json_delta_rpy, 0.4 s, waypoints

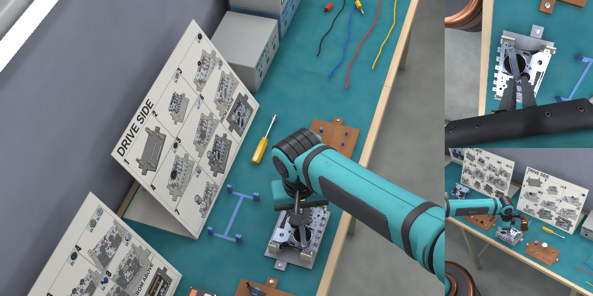R 593 -154 845, 0 0 -100, 72 69 0, 11. Camera 178 419 2014, 45 -42 -79, -77 -63 -10

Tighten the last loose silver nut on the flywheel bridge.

{"arm": {"position": {"x": 2.0, "y": 5.9, "z": -0.1}, "rotation": {"roll": -0.1, "pitch": -0.2, "yaw": 47.1}}}
